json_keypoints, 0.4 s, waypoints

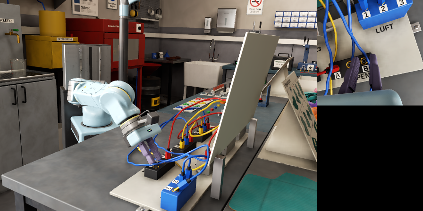R 863 -46 67, 57 33 -76, 50 -87 0, 21. Camera 1506 -350 393, -87 43 -24, 43 90 4
{"arm": {"points": [795.4, -84.9, 158.1, 853.0, -27.6, 67.3, 873.6, -63.6, 67.2]}}

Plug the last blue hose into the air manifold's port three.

{"arm": {"points": [800.7, -81.1, 149.8, 857.4, -24.1, 58.8, 877.0, -56.1, 58.7]}}
